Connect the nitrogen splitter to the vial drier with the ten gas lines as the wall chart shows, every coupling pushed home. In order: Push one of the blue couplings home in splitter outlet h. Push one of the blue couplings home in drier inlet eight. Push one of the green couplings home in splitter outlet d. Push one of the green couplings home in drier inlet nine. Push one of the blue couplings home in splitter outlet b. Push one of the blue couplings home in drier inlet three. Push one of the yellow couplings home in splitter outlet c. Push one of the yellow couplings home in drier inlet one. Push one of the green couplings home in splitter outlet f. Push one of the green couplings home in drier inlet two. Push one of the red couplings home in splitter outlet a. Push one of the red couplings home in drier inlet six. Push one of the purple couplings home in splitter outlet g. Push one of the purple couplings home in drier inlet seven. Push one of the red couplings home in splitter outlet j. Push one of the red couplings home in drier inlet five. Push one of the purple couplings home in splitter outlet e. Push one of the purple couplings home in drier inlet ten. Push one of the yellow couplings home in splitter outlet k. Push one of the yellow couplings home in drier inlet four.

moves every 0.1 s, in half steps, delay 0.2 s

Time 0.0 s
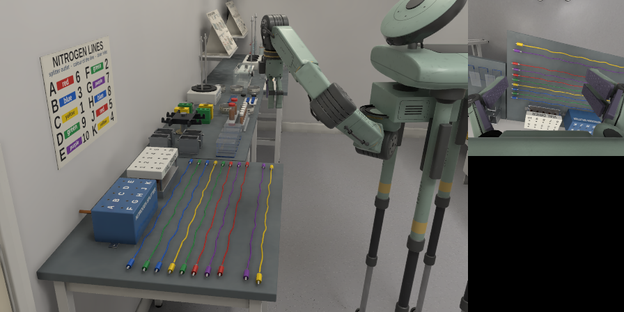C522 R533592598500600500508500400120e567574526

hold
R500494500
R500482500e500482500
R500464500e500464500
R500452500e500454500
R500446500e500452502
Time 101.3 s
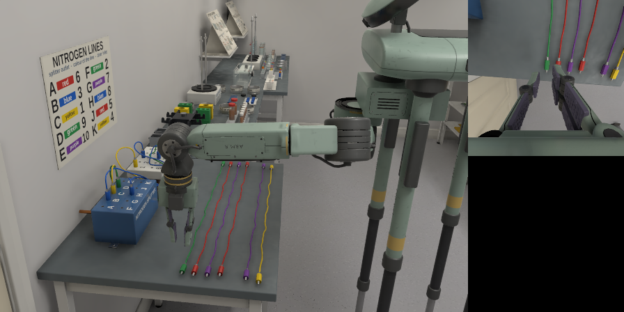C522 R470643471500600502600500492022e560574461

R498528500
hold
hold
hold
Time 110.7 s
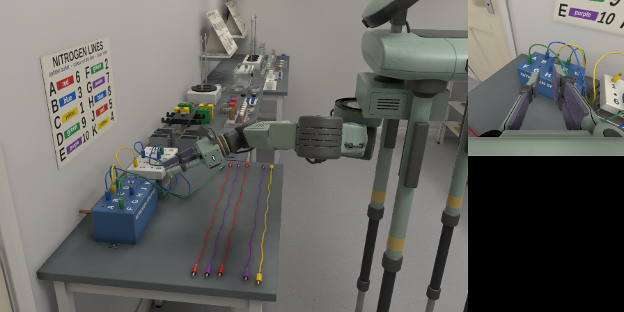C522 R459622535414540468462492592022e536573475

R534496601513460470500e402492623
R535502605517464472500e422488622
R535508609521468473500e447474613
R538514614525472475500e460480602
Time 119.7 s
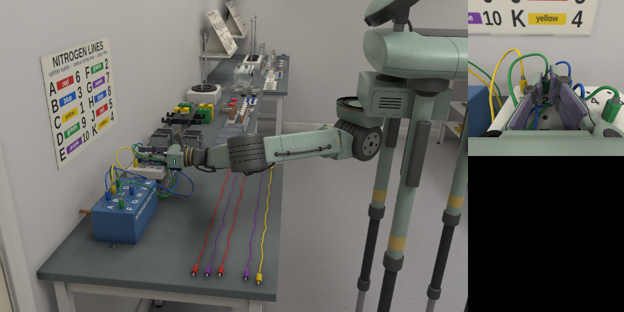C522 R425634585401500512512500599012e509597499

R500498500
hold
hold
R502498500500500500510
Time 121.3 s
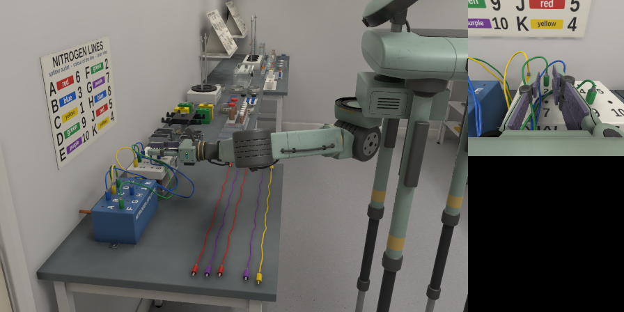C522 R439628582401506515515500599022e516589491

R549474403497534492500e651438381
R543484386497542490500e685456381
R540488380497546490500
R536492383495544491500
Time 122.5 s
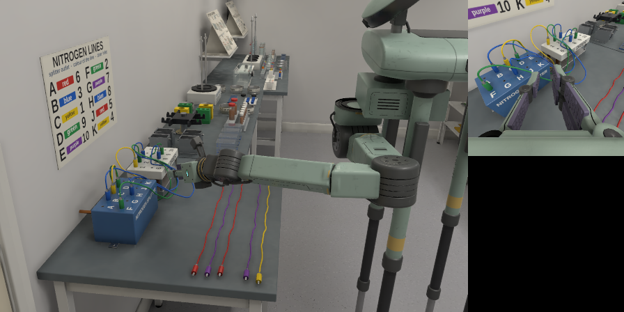C522 R463623520443546568580510560022e585590452

R524520418455528481500
R522520419455528479500
R524518419455526479500
R524518419453526479500
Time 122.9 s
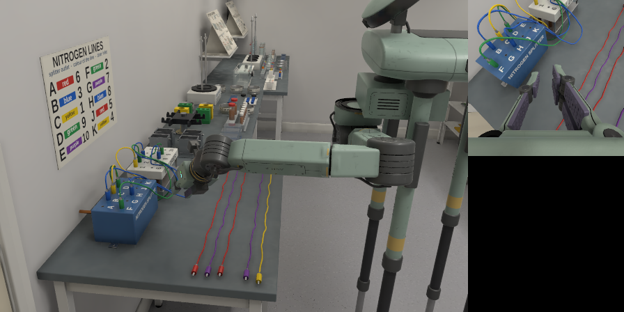C522 R468628503464573559591515538022e580579455

R524518417453526481500e463468514
R522518417453528481500e463480512
R522518419455528479500e465494508
R521522425455526481500e469498508
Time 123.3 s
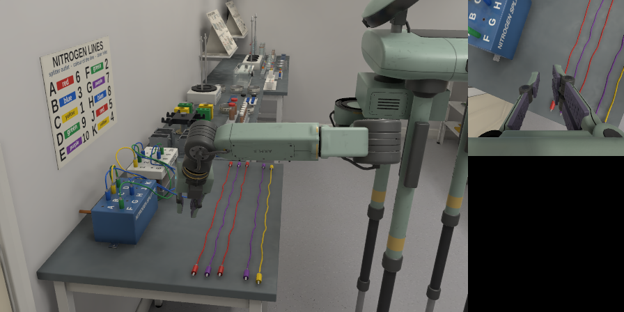C522 R473632486484592536598511515022e573572458

R520532431458524485500e474512501
R514548448462520488500e482512500
R508560467467518494500e484508500
R504562483473514497500
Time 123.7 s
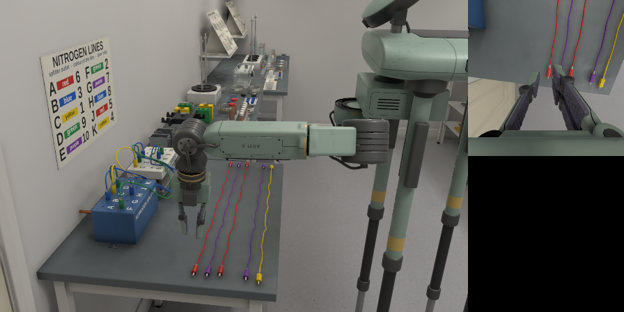C522 R477638472498599510600502496022e569574459

R501554494482510500500
R500534498490506499500
R498514500496502500500
hold
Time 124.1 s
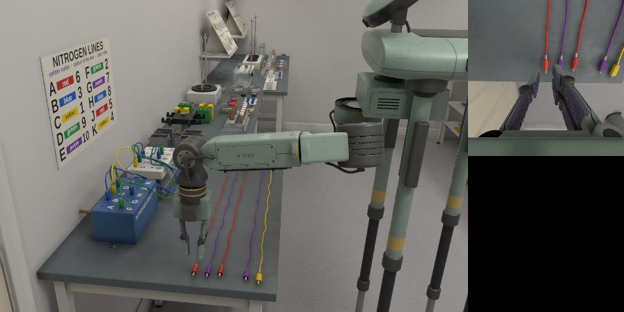C522 R478649470500600496599500488022e567576459

hold
R504526520500502500500
R509552537498506500500
R506558530
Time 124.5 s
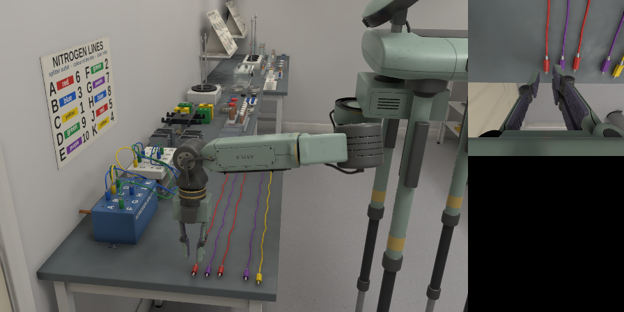C522 R478651471499600495599500487022e566576458

R501544510
R500530500
R500516500
hold
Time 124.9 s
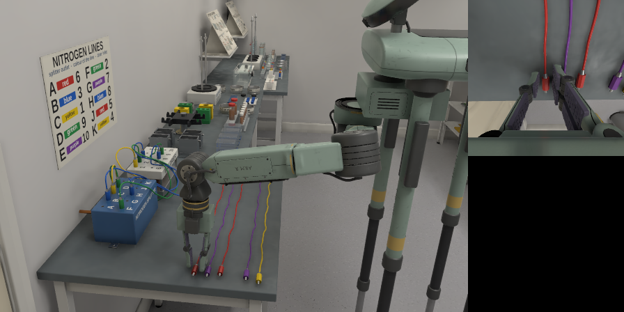C522 R479662475499600494599500485022e565580458

R500506500500500500478
hold
hold
hold
hold
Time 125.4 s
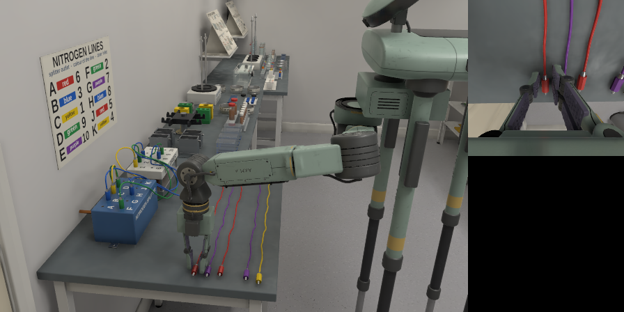C522 R479662475500600495599500485016e565580458

hold
hold
hold
hold
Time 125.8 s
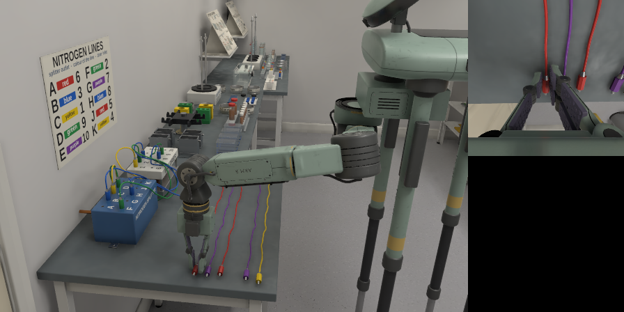C522 R479662475500600494599500485012e565580458

hold
hold
hold
R496486500502496500500
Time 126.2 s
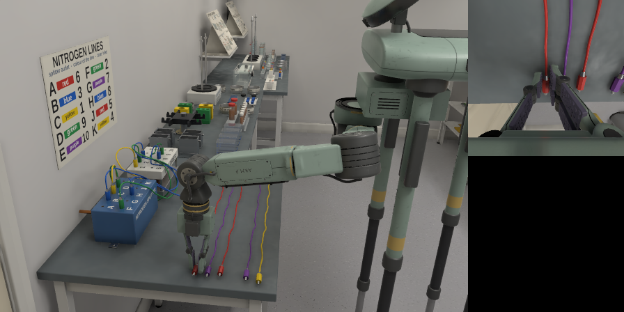C522 R479662475500600494599500485012e565580458

R496466500506492501500
R494442501512486501500
R492426503518478500500
R485418508524472501500
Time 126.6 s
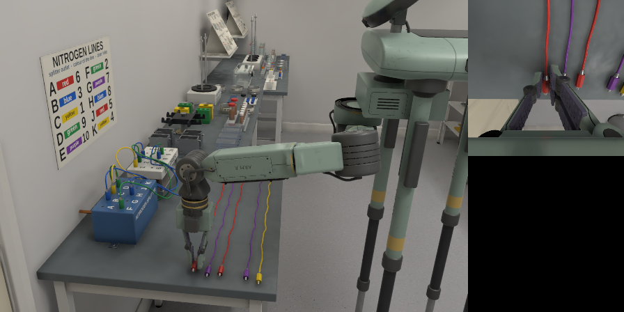C522 R478655475499600499600501491012e566578458

R477420513531468504500
R470428520537470510500
R463438527540472515500
R456446534541474519500
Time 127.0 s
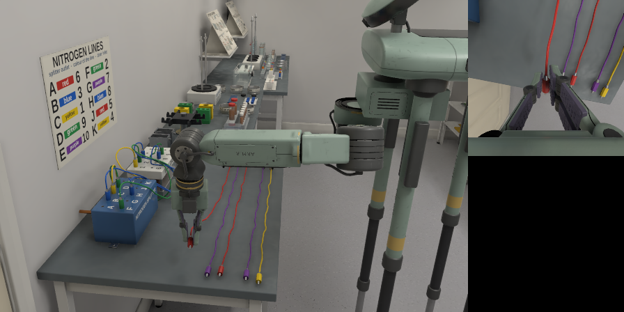C522 R474639478494598520599503513012e567578458

R452450536541476521500
R452452538543478521500
R450452536543476521500
R452452536541476521500
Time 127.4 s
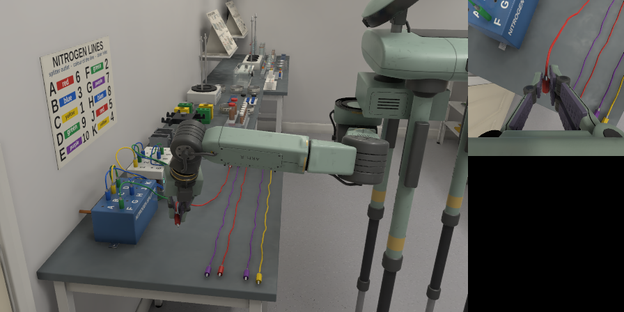C522 R464627485476586545594510532012e569585455

R450450538541476523500
R452450538541478523500
R452450536543478523500e509546495
R452452534541478521500e507548495
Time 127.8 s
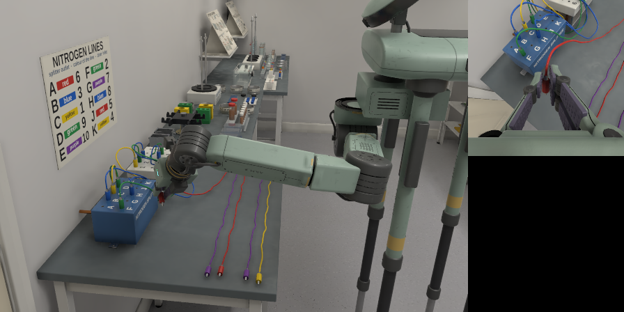C522 R454617493455564562585511551012e570594454

R450450534541476523500e504556498
R446452535541474523500e502556500
R441466531537474522500e492554503
R425472531531470524500e477542507
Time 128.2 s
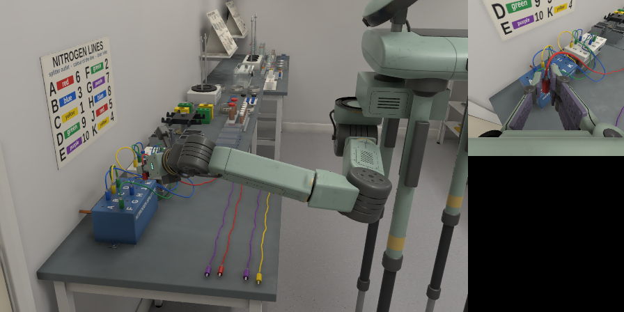C522 R443606501436536568574505567012e571605453

R411488527525466525500e465528510
R404504524519460522500e463494509
R406522521512454519500
R430538519508454513500
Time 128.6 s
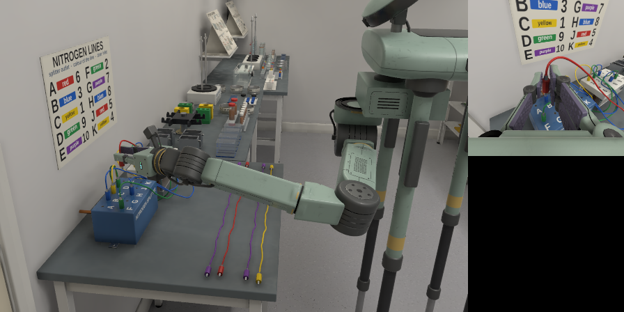C522 R425603506417511554555500584012e564609455

R459550509503454508500e453344528
R483568496500456502500e450360538
R497578488498460496500
R503578490498474496500
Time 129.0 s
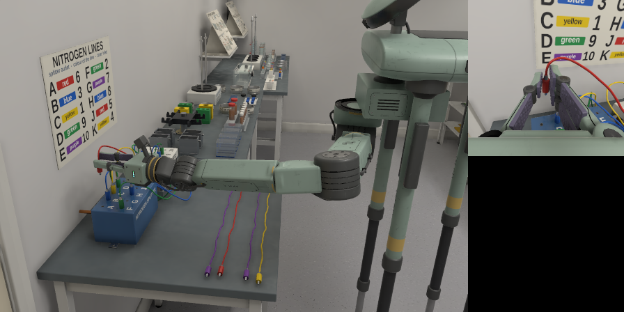C522 R415613509403503525525499597012e554586460

R503570496498484496500
R502556500
R500542502
R500526498
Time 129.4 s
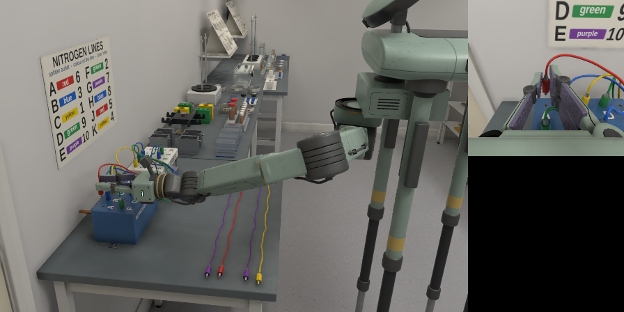C522 R415627508401505512512499599012e548584463

hold
hold
hold
hold
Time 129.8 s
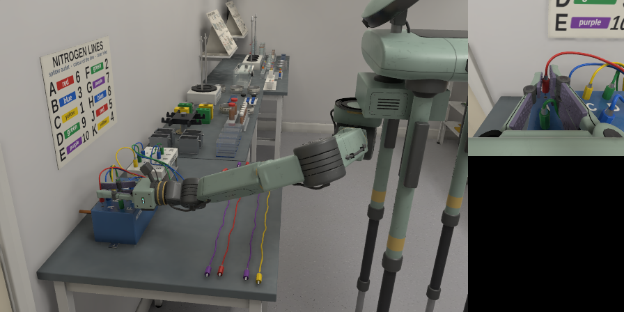C522 R415630508401506512512500599012e548587463

R500506500
R500512500
R500518500
R500520500
R500526498
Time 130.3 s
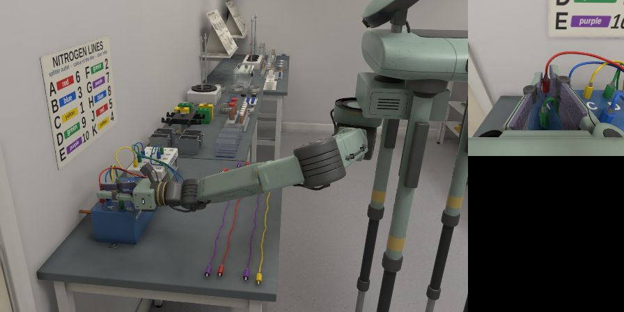C522 R415632508401506512512500599012e548588463

R500536498
R500546498
R500558498
R498558498
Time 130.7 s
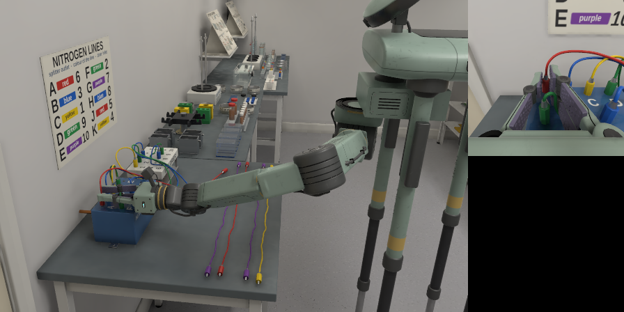C522 R415633508401502512512500599012e548593462

R498552498
R498528500
R498508500
R498502500
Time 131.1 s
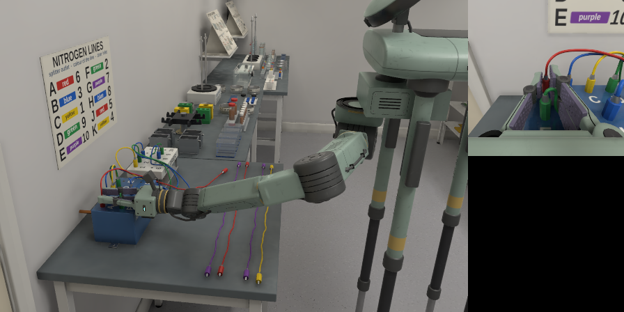C522 R415634508401501512512500599012e547595462

R500498498
hold
hold
R502498500500500500514
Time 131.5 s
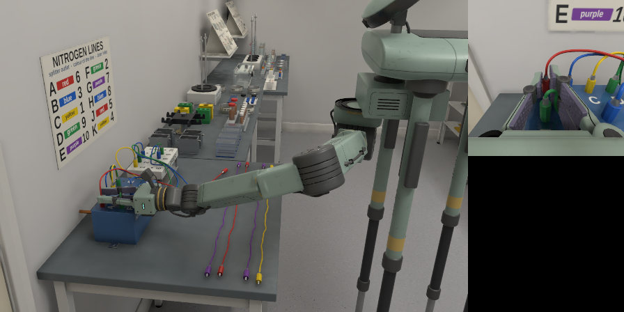C522 R415634508401505512512500599012e548591462

hold
hold
hold
hold
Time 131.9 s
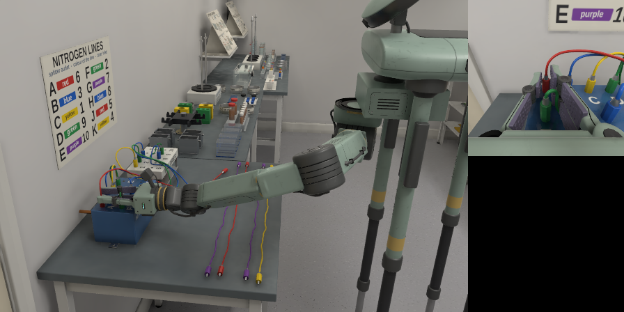C522 R415634508401505512512499599021e548591462

hold
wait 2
R504498500
R510492499e506484499
R514478498
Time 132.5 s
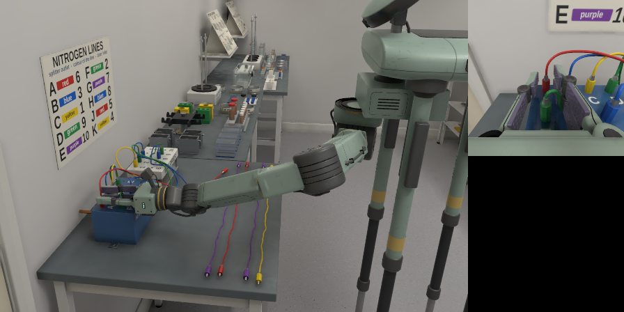C522 R415634508401505512512500599026e548590462

R512462499
R508444499
R506432499
R504456500e519492494
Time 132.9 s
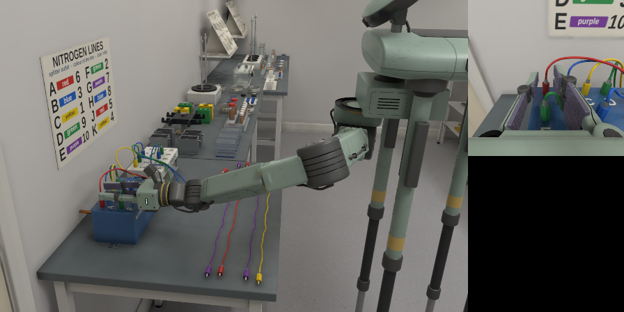C522 R418628508401505512512499599026e551583462

R502484500e520540481
Re517568478
Re518572480
Re516568484
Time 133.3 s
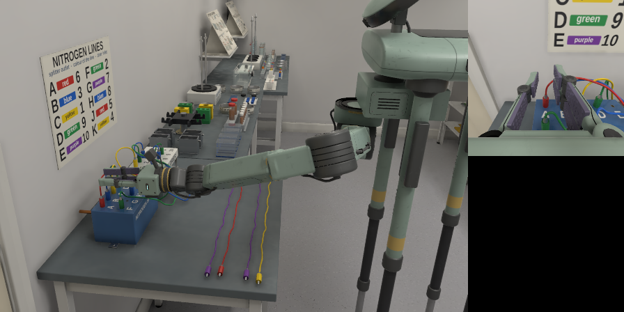C522 R419620508401506512512500599026e555587460

Re515564488
R504492500500500500496e513556488
R520464500e525508491
R540440501500498500500e535454492
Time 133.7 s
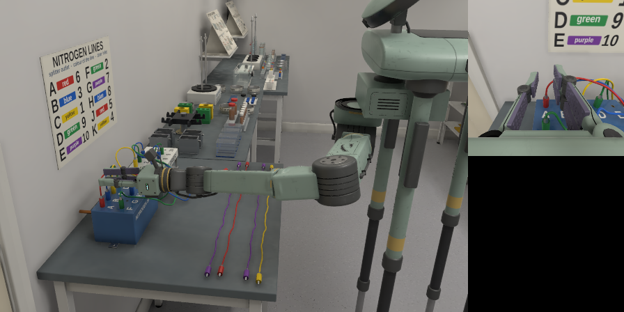C522 R419620508401506512512500599026e558600457

R558442517501496494500e538416497
R567462538503492488500
R568486564504486479500
R565502587505480475500e475414529
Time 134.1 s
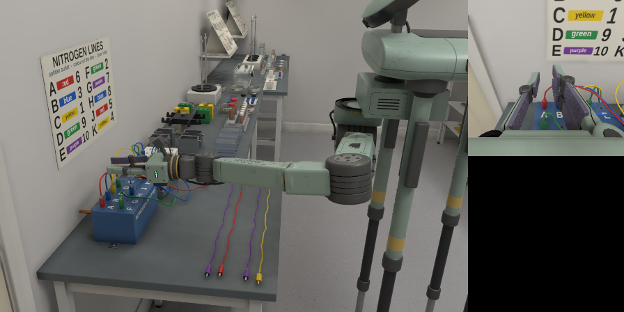C522 R428610510401508510510499599022e565585456

R558514600507478471500e445462529
R559522608506478467500e423496529
R560524610506478467500e403500544
R558524610506476467500e384510556
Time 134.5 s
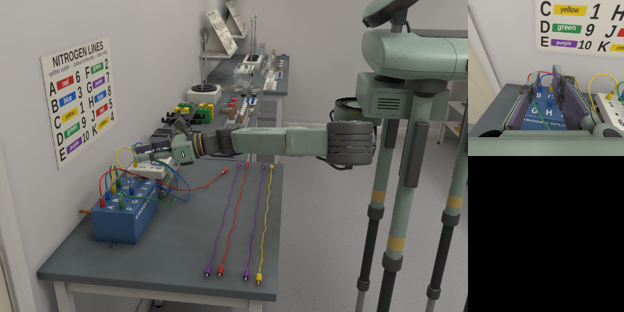C522 R442610528404527498496494600022e556575462

R558522612506476467500e378498575
R558522612506476465500
R558518610506476467500
R560518610506476467500
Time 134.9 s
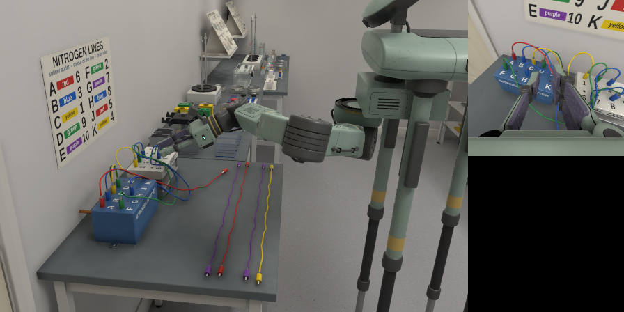C522 R455615550414549484478494597022e532574478

R560520612508476467500e414476623
R557520608508476469500e430480623
R555522602510476469500e441498612
R552524595517474470500e449520599
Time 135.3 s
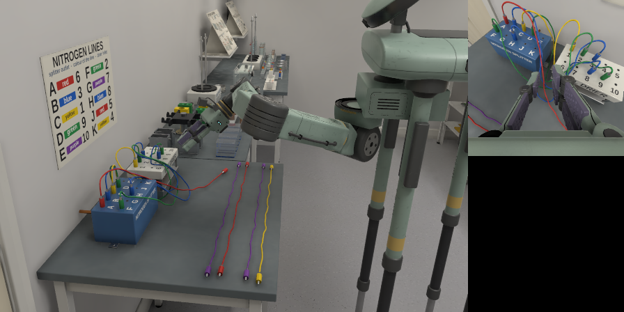C522 R468619573432569474461496592022e514570503

R549528589522470469500e466506587
R544530581525468471500e478502569
R544530581527466471500e479516559
R544532579529466470500e476538549
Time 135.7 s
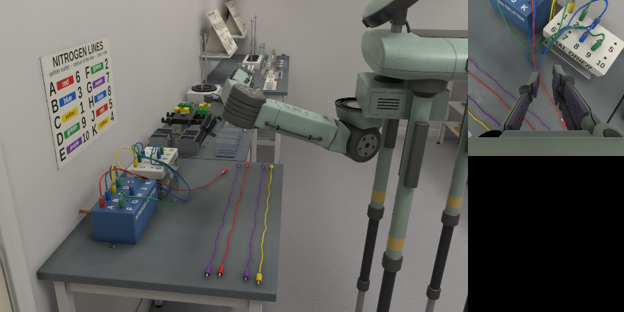C522 R479624593455585471442497581022e507571522

R544532579529466472500e481536543
R539532574529468472500e490518531
R534538564527472475500e492520517
R529548553528474479500e488540503
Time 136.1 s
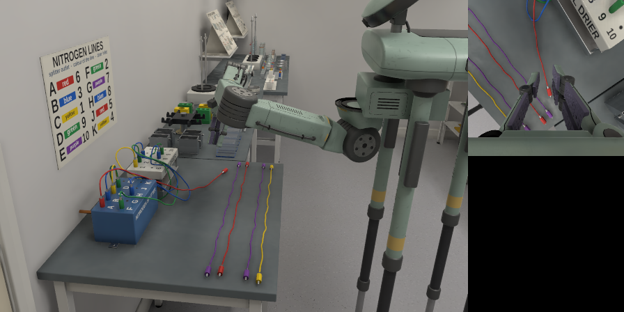C522 R489631610481596481423497564022e503577532

R518560534524480483500e488554487
R510564519522486485500e491558477
R503558508517490490500e495552472
R500546502513494492500e499538472
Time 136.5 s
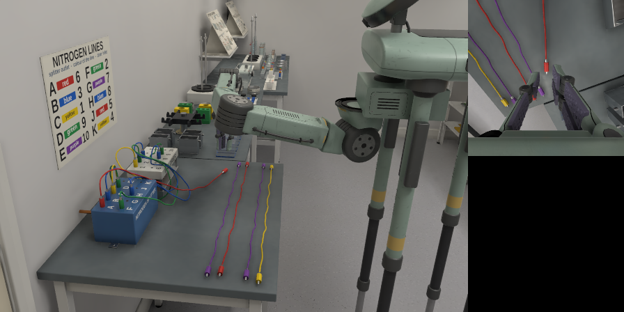C522 R494642620498600497413500549022e501587531

R500526500508498497500
hold
hold
hold
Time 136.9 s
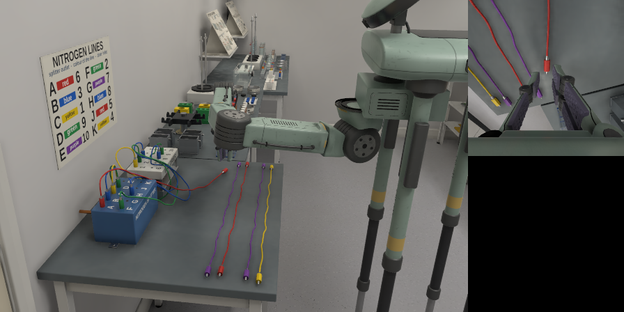C522 R494650620503600505411500545022e500592527

R490528483500504500500
R480554470500506500500
R485558476
R495544491
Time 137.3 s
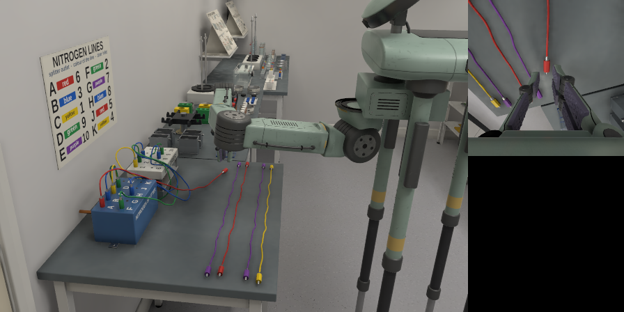C522 R493653618503600505412500547022e501595524

R500528498
R500514500e500498500
R500506500e500496500
hold
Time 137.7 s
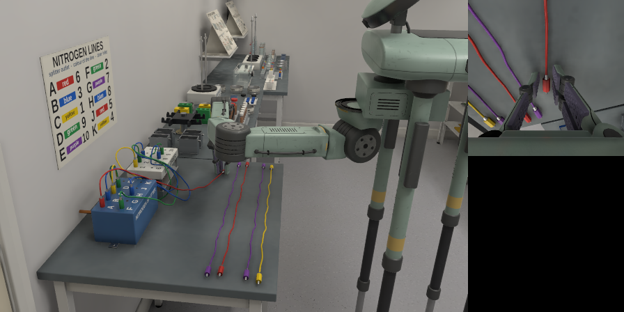C522 R492662616503600505412500548022e501598523

hold
R500504500500500500478
hold
hold
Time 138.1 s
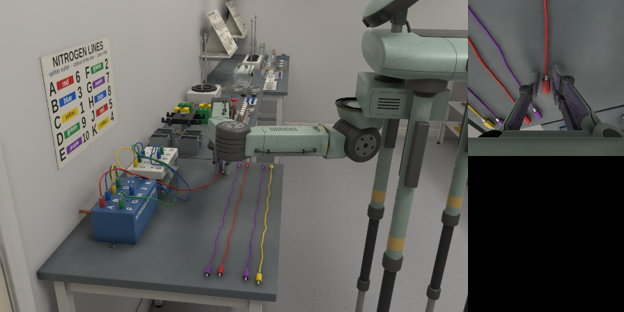C522 R492662616502600505412499548022e500598523

hold
hold
hold
hold
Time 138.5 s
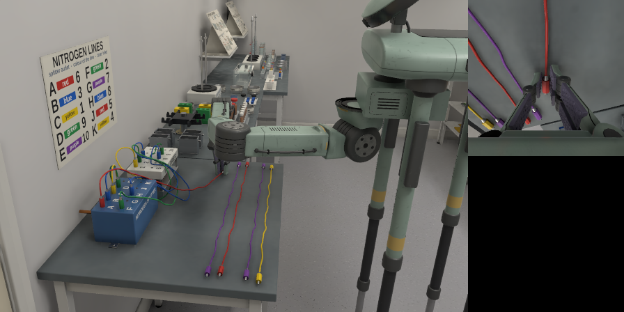C522 R491662616502600505412499548013e500598523

hold
hold
hold
R500482496496500500500
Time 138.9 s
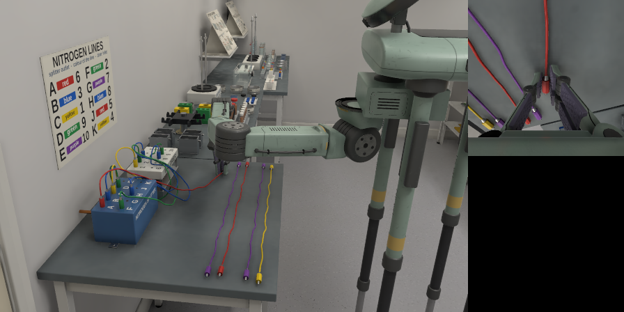C522 R491662616502600505412499548012e501598523

R497460492492500501500
R492432487487500506500e502448516
R487416475479500513500e506426517
R473406457472506519500e512416515
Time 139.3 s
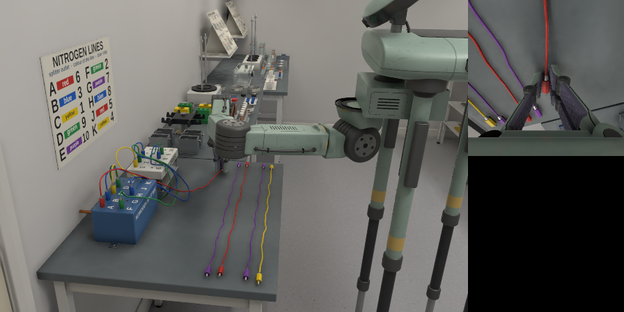C522 R491656615501600501412500548012e501593525

R459410441467512524500e517418510
R447418426465518526500e522424497
R442426416463524529500e526430483
R437432411463528531500e531434472
